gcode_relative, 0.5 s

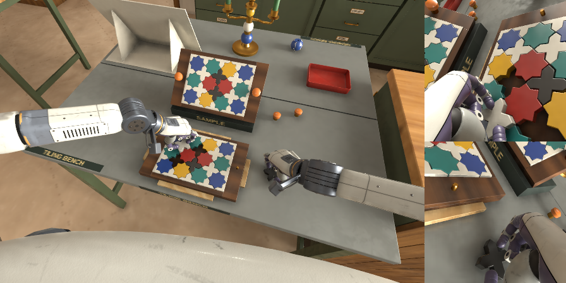R 422 -142 2, 0 1 -100, 88 47 0, 21, tips 17 22 106, 17 72 108, 6 44 74, -10 40 66, -21 39 60. L 474 165 24, -1 0 -100, -57 82 0, 15, tips 17 -26 107, 17 -66 108, 6 -45 63, -10 -42 56, -22 -41 51. Head 8 57. Camera 119 10 630, 53 8 -84, 15 -99 0

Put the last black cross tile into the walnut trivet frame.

T1 G91 G1 X0.4 Y0.2 Z-0.2 A0.0 B0.0 C0.0 S13.6
T1 M100 (thumb) 0.1 5.1 0.0
T1 M100 (index) 0.1 -6.8 0.1
T2 G91 G1 X0.0 Y0.0 Z0.0 A0.0 B0.0 C0.0 S16.5
T2 M100 (thumb) -0.1 10.4 3.7
T2 M100 (index) -1.1 -10.2 3.9
